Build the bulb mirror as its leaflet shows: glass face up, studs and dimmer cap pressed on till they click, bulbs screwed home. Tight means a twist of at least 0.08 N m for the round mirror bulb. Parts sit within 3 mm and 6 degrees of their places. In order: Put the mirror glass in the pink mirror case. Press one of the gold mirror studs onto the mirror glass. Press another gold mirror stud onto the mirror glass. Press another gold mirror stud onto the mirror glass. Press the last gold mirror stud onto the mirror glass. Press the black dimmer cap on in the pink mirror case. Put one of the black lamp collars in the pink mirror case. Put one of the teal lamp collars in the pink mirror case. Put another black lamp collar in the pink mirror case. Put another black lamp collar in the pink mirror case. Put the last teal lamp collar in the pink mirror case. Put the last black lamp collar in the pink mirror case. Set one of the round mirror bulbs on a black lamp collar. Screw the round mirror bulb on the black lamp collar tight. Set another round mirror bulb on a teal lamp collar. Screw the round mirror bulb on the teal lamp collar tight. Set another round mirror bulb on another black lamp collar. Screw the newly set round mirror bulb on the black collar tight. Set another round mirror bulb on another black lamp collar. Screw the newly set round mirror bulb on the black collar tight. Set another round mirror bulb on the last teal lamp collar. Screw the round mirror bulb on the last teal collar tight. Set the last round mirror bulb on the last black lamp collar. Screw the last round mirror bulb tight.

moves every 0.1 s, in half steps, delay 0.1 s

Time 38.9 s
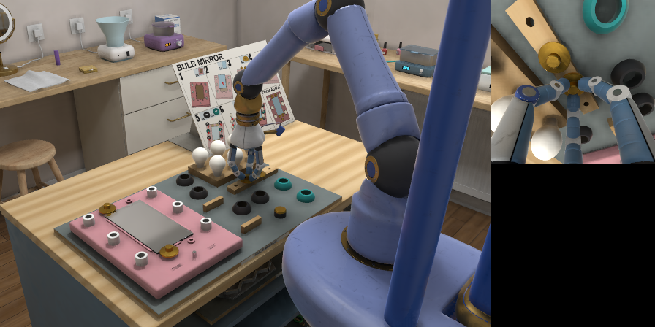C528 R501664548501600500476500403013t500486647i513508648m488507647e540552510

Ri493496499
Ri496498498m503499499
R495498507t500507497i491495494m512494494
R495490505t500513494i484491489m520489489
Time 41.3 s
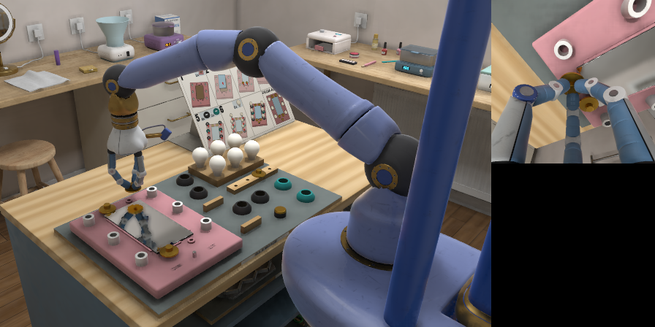C528 R429654513501600500476500403008t500486646i509505646m489506646e498572493

R486518502
Ri481489488m519486487
hold
hold
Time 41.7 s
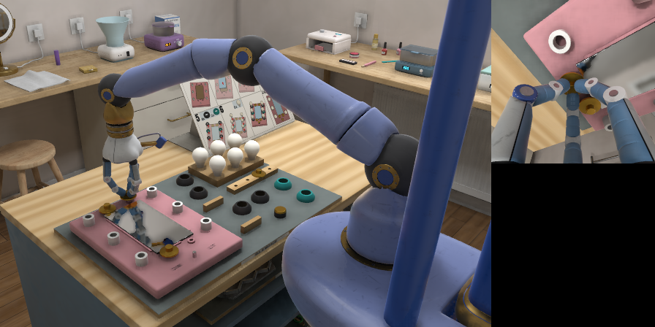C528 R428657512500600500476500403008t500486646i509505646m489506646e497574493

R490504504
R492508503
R492510503
R492512503
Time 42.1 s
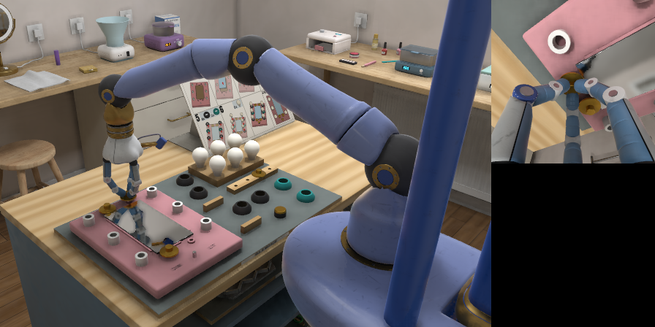C528 R428658512500600500476500403008t500486646i509505647m489505647e497574493

R490512504
R490514504500500500500
R491516506
R491518506
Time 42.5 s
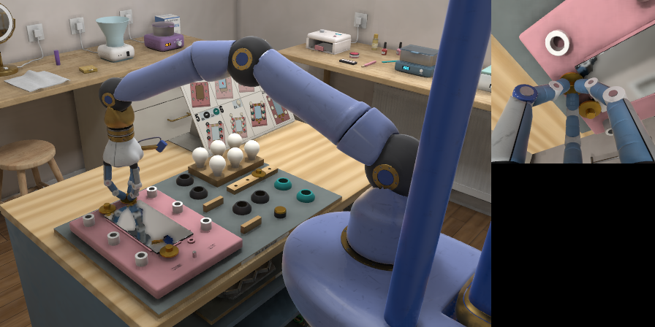C528 R428659512500600500476500403008t500486646i509505647m489505646e497574493

R491524506
R491528506
R491528506i480489486m521489486
R489504506
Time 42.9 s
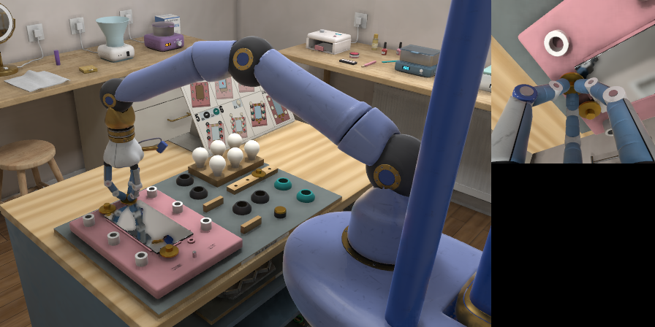C528 R428660512499600500476500403008t500486646i509505646m489505646e497574493

hold
R491506506
hold
hold
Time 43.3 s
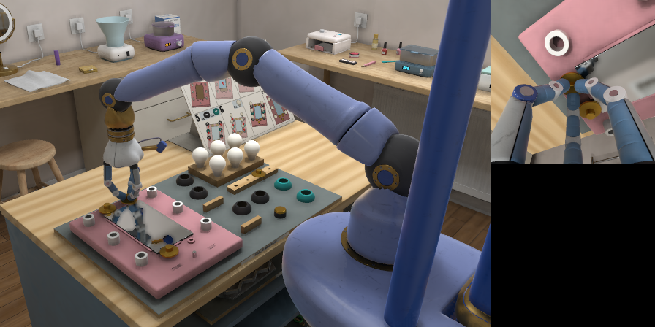C528 R428660512500600500476500403008t500486646i509505646m490506646e497574493

hold
R491504506t500509496i487493493m512492493
R491502506t500502499i498499499m502499499
Rt500499500i501500500m499500500
Rt500498500i501501500m499501500
Rt500498500i501501500m499501500
R491500506t500497499i502501499m498501499
R491484506t500493500i509505499m492504499
R495464507i510505499m492504500
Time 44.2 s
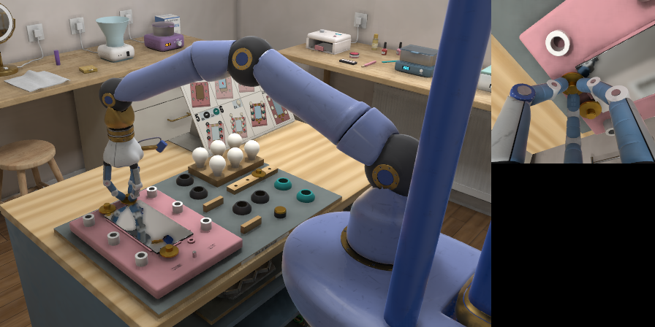C528 R428659512500600500476500403014t500484646i512507647m487508647e497574493

R519454517i507504500m494503501
R543454529
R566466542
R579482550
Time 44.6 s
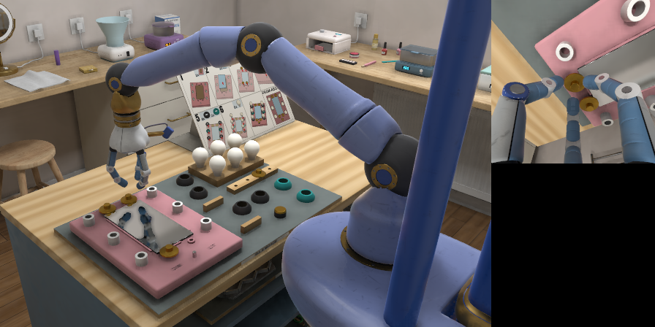C528 R436649516499600500476500403030t500477646i520512646m480511647e506563495

R584492553
R586496555
R586500553
R586502553
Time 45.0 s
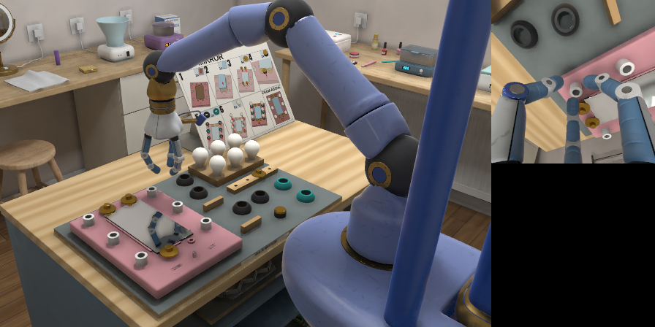C528 R453647526499600500476500403030t500477646i520512646m480511647e516555499

R586500553
R586500555
R586502553
R586504553
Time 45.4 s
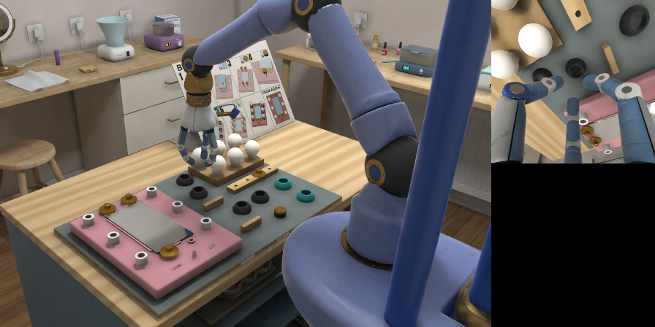C528 R473647537500600500476500403030t500477646i520512646m480511647e529549502

R586504553
R584508553
R581518552
R575526549
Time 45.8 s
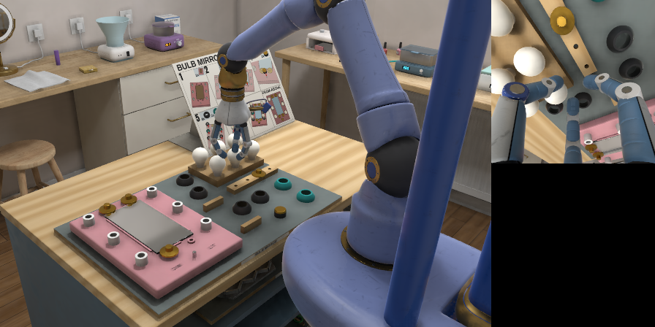C528 R496648549500600500476500403030t500477646i520512646m480511647e542547506

R557534539
R539542526
R521540517
R508534509
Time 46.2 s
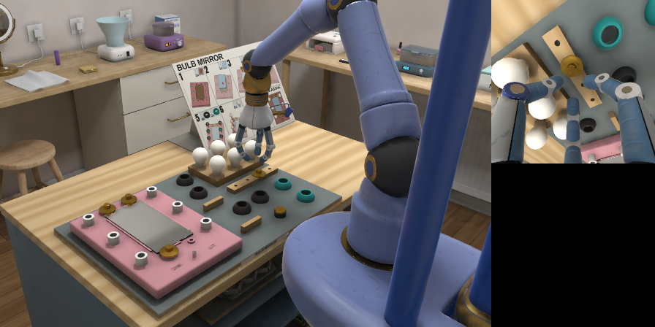C528 R508656556500600500476500403030t500477646i520512646m480511647e546550510

R499520506
hold
hold
R497520505t500502500i498499500m503498499
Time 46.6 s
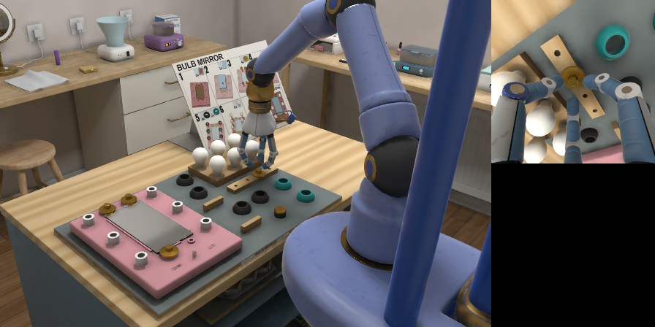C528 R508659556500600500476500403030t500477646i520512646m480511647e546551511

R497536505t500504500i496498500m505497499
R495530505
R497516505t500504500i496498500m504498500
Rt500504500i496498500m504498500
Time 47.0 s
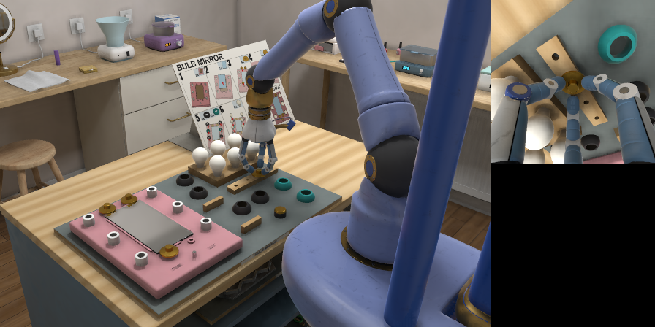C528 R508664556500600500476500403022t500481646i517510646m484509646e545553513

R497506505t500504500i496498500
R497504505t500504500i496497500m504498500
Rt500504500i496497500m504498500
Rt500499500i495497500m504498500
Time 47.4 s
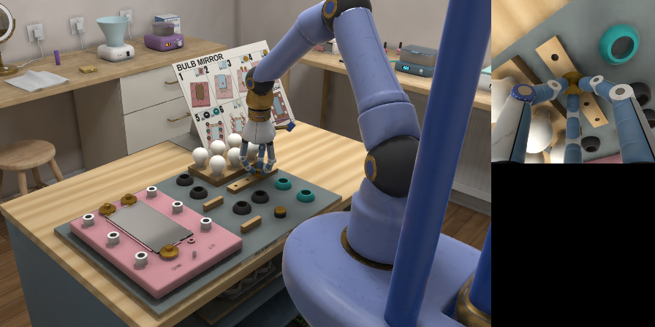C528 R508665556500600500476500403015t500485646i514508647m488507646e545553513

Ri495497499m504498500
Ri494496499m501500500
R497504507i493496499
R497498507t500501500i497498499m503499499
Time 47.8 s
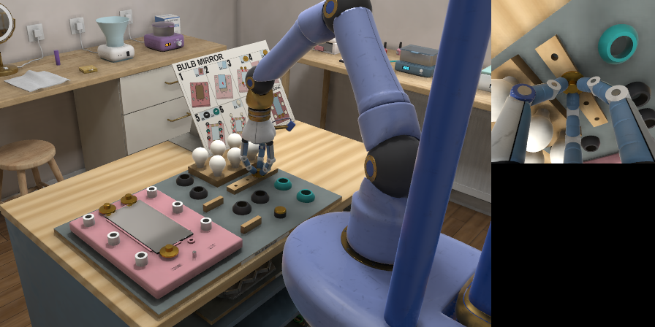C528 R508664556500600500476500403013t500483646i512507648m488506647e545553513

R497490505t500507497i490495494m511494494
R494474503t500512494i484491488m518490489
R491462495i485492490m516491490
R484458474t500511495
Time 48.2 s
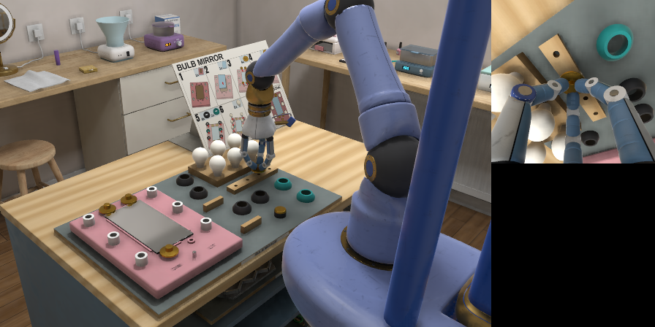C528 R508659555500600500476501403009t500485646i510505646m490505646e545550510

R472458452
R462466431t500511495
R458478420t500513494i484491490m517490489
R456488414t500514493i482490488m519489487
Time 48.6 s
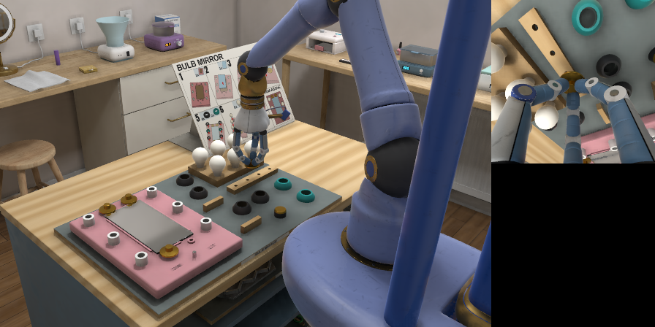C528 R501651540500600501476501403009t500485646i510505646m490506646e544542501

R455496412t500515492i481489487m520488486
R455500412
R455500412
R453502412
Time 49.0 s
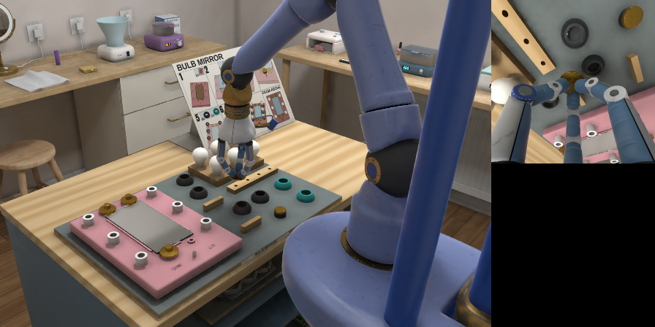C528 R492650520500600501476501403008t500486646i510505646m491505646e539537492

R453502412
R453502412
R455502412
R455502412
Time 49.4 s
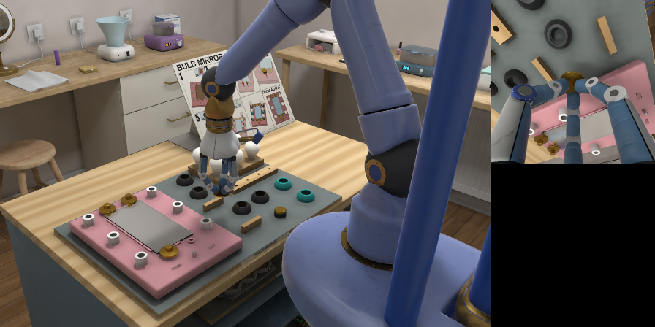C528 R483650500500600501476501403008t500486646i510505646m491505646e534535485

R455504412
R456508414i482490488
R457512420
R463516433
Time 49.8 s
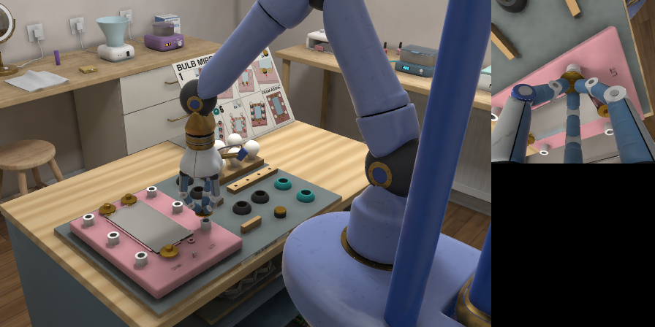C528 R474652481500600501476501403008t500486646i510505646m491506646e527535479

R471520448498500500500
R481524469
R488526486
R493518495
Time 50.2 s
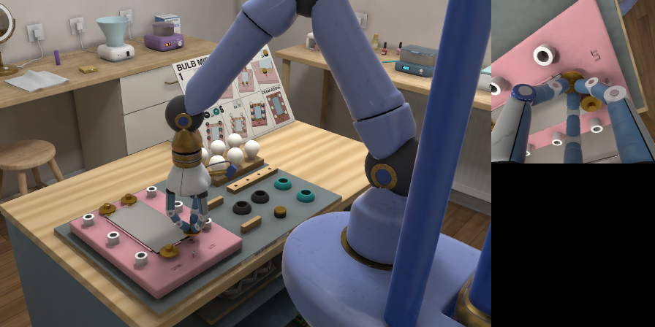C528 R470657473500600500476500403008t500486646i510505646m491506646e521538478

hold
hold
hold
hold
hold
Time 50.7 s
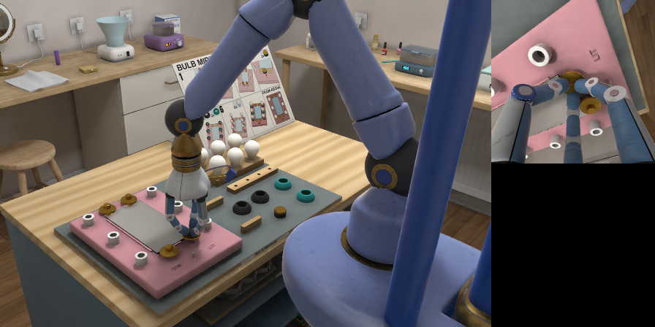C528 R470657472500600500476500403008t500486646i510505646m491506646e521538478

R496502501
R496502499
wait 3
R496504501
R494508499
R494510499
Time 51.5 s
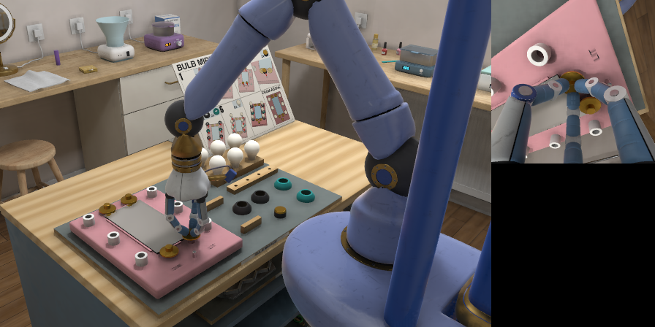C528 R470658472500600500476500403008t500486646i510505646m491506646e520538478

R496512499
R496512501t500515492i483490489
R496512501
R496514501
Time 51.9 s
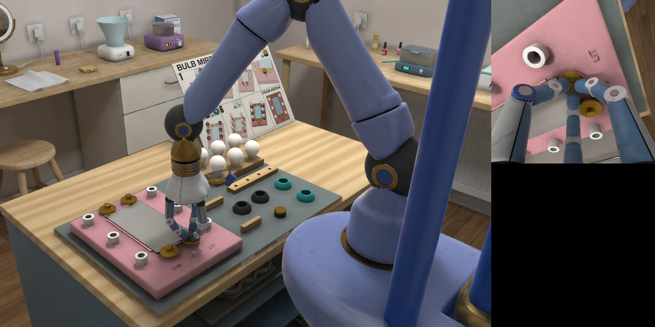C528 R470660472500600500476500403008t500486645i510505646m491506646e519539478

R496516501
R496522501
R496526501t500514493i480489487
R497504505
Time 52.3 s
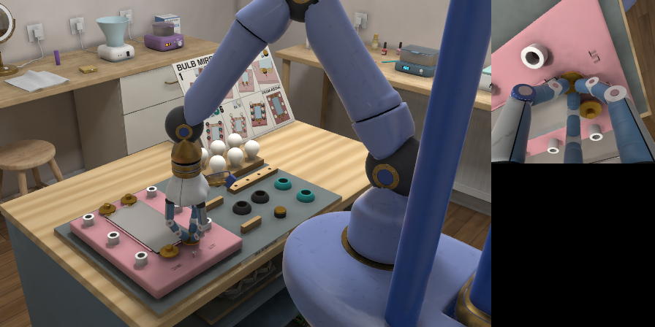C528 R470660471500600500476500403008t500486645i510505646m491506646e519539478

R496504503
hold
hold
hold
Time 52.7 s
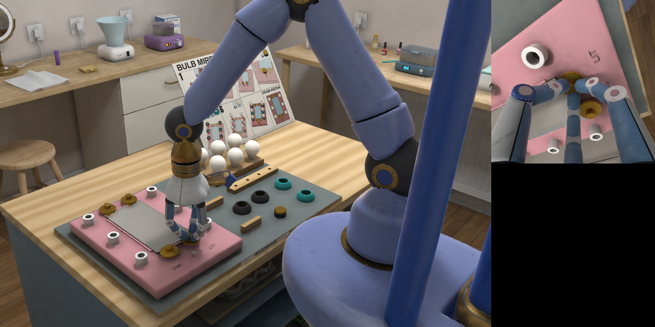C528 R470660472500600500476500403008t500486645i510506646m491506646e519539478

hold
R496504501t500510495i484491490m515490491
Rt500504498i494497497m505497497
Rt500499500i501500500m499500500
Rt500499500i501501500m499501500
Rt500498500i501501500m499501500
R496500501t500498500i502501500m498501500
R496482503t500494500i506504500m493503500
R501464506t500488501i512507500m487507500
R528466524t500485501i514508500m485508500
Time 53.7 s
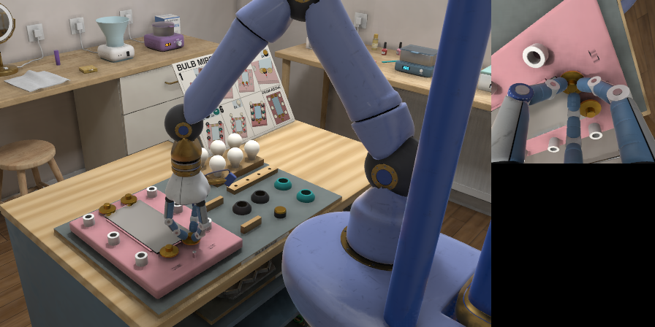C528 R470657472500600500476500403019t500480646i515508646m486509646e522537477

R556480546
R572490559t500495500
R579496564
R581498564i501501500
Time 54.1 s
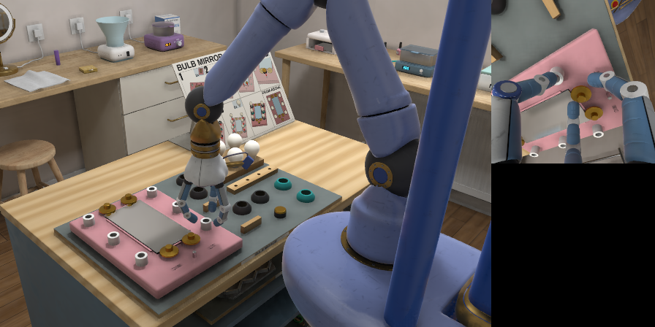C528 R484652482500600500476500403047t500468647i527515647m473516646e534531478

R580500566m499500500
R580504566
R579508564
R577514562
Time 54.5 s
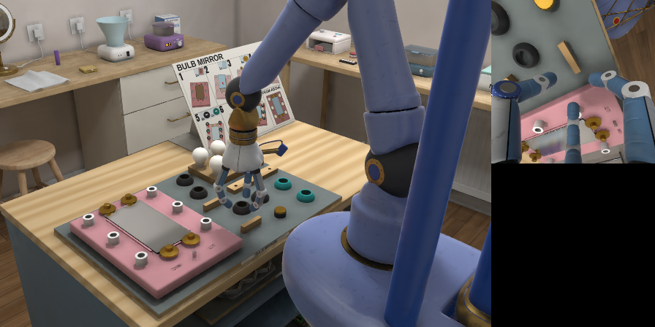C528 R502652496500600500476500403048t500468646i527516647m473516646e545529479

R572520559500500500500
R559530549
R543538538
R522538523
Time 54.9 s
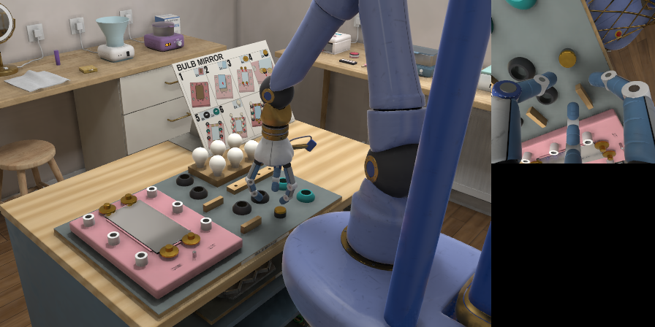C528 R517656507499600499476499403048t500468646i527516647m472516646e549530483

R508534509
R499522504
hold
hold
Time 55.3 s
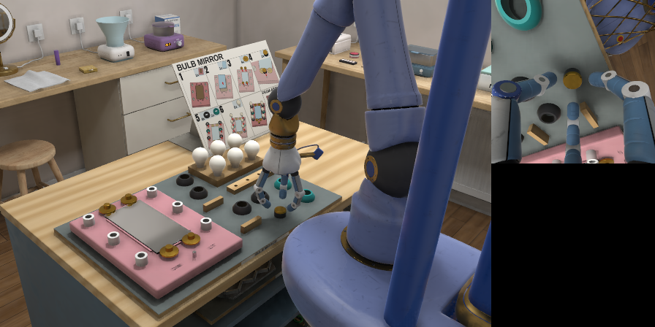C528 R520662510500600500476500403048t500468646i527516647m472516646e548532488

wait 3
R496504503
hold
hold
R498524502t500505500i496497500m504498500
R498540502
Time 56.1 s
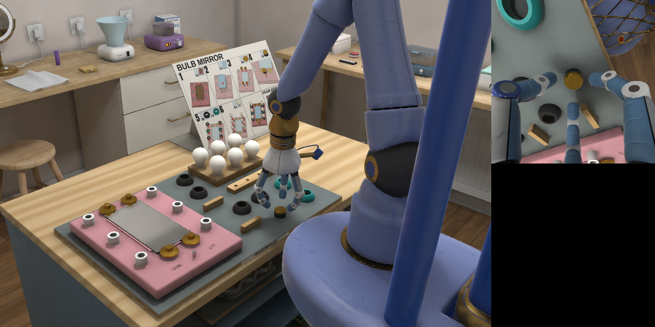C528 R521664510500600500476500403047t500469646i527516647m473516646e547533490

R496534503i496497500m504498500
R498520502t500505500i495498500m504498500
Rt500505500i495498500m504498500
Ri495498500m504498500
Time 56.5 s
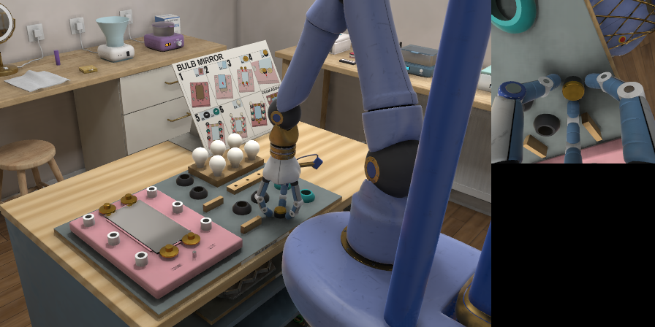C528 R521669510500600500476500403036t500474646i522513647m477513646e544536493

R496504503t500505500i496497500m504498500
Rt500504500i496497500m504498500
Rt500505500i496497500m504497500
Rt500501500i499499500m500499500
